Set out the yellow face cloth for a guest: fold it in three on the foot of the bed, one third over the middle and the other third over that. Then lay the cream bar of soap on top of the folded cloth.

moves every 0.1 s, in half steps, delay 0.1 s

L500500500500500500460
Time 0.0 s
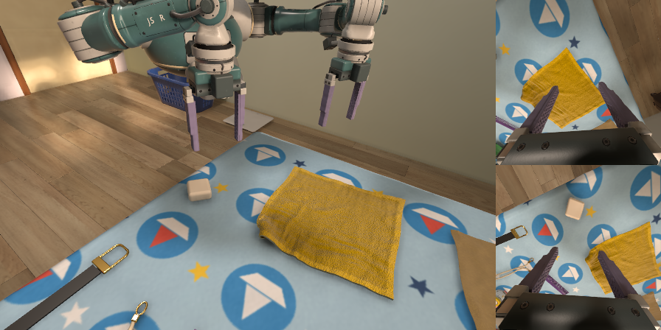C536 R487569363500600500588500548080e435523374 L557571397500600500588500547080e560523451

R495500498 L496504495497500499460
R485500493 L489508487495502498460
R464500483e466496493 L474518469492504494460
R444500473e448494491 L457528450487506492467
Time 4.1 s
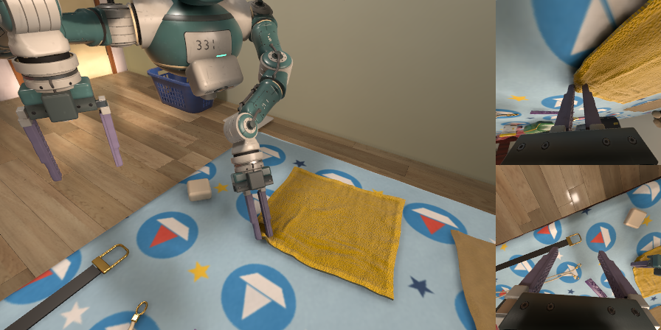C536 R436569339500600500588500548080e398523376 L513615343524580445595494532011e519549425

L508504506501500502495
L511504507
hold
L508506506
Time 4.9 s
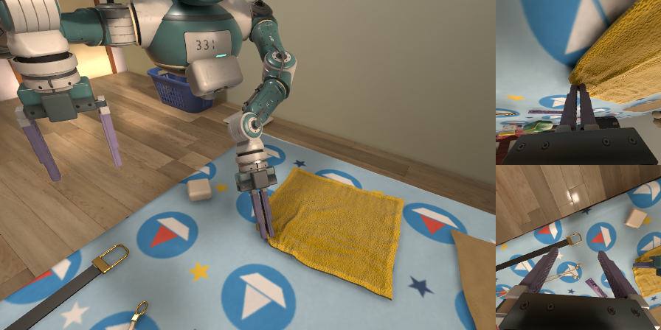C536 R436569338500600500588500548080e398523376 L515615343523580445595495532005e522549425

L512492510506498504500
L527480516510498509500
L541466519513498512500
L550460522514496516500e557466511
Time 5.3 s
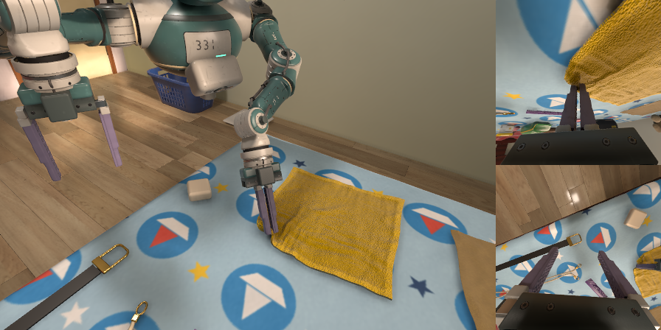C536 R436569339500600500588500548080e398523376 L518612346520583448595497532005e525548426

L556464525516492520500
L556474531516488522500
L551482537518484526500
L545488541515480524500
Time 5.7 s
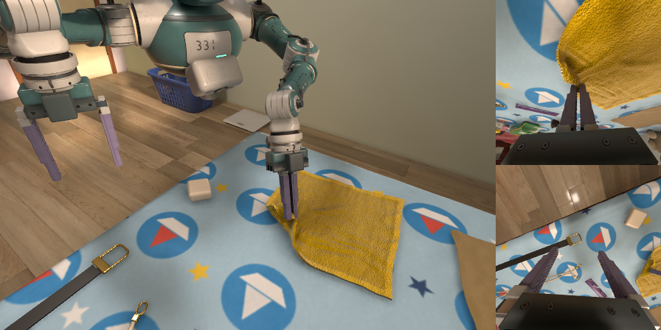C536 R436569339500600500588500548080e398523376 L528606351511590458592506538005e535542428

L536494540512474521500
L524496542511468519500
L514498544511466519500
L509498543511466517500
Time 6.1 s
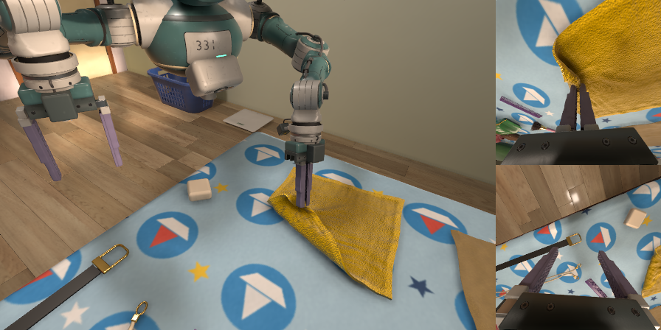C536 R436569339500600500588500548080e398523376 L535604359504594467582515555005e542541432

L507500542507468514500
L503498539507468513500
L499500539507466513500e523496522
L496502537507464513500
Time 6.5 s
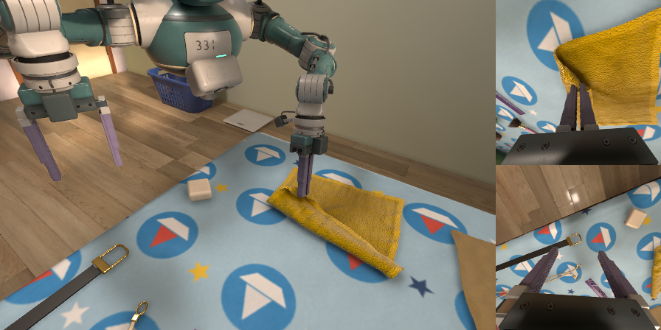C536 R436569339500600500588500548080e398523376 L536604367501596473567519572005e547542437

L494504536507462513500
L492508537507458513500
L491512535504458511500
L490516531504458511500
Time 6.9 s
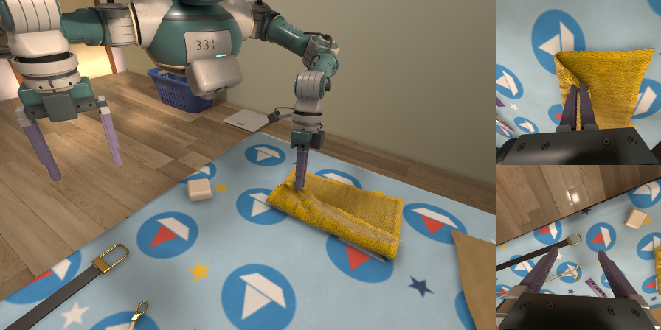C536 R436569339500600500588500548080e398523376 L535605374500597477544521588005e551542441

L489518527506460511500
L488520521505466509500
L490524514502476506500
L494524508501484504500
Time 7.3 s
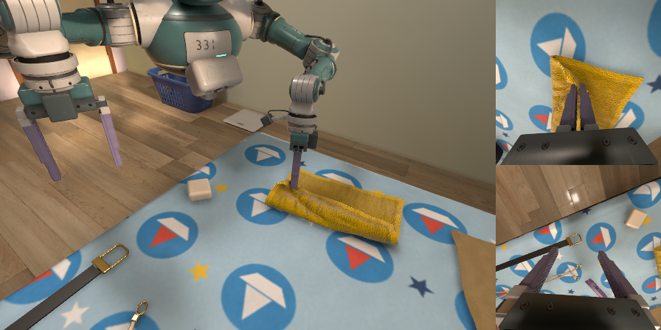C536 R436569339500600500588500548080e398523376 L533609379499598480519520596005e552545443

L495524504501488504500
L496518501501490502500
L498510501
hold
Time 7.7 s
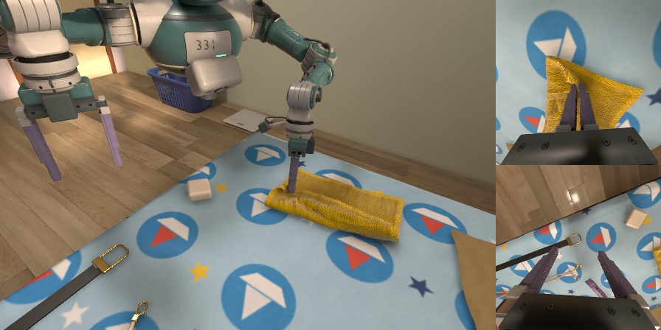C536 R436569339500600500588500548080e398523376 L532613380499598480511520597004e552547444

hold
L500500500500500500524
hold
hold
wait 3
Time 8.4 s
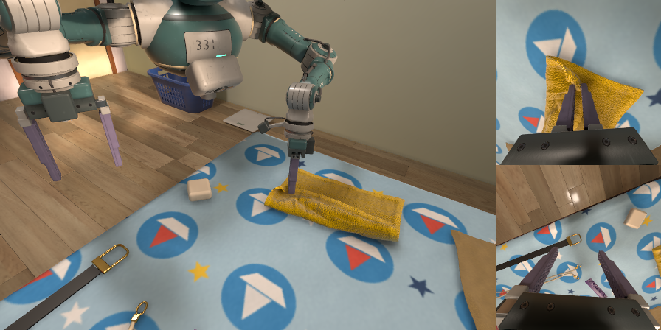C536 R436569339500600500588500548080e398523376 L532613380499598480511520597016e551547444

hold
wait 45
L500498500
L501488502
L506472504500502500536
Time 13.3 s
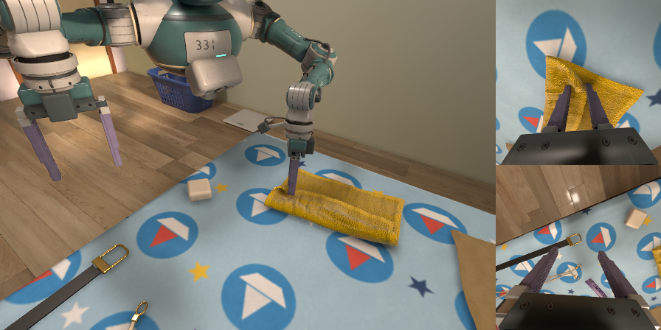C536 R436569339500600500588500548080e398523376 L532613380499598480511520597028e551547444

L519454506501506497500
L536444506502512495500
L553452505503528486500e517462507
L567468504505544477500
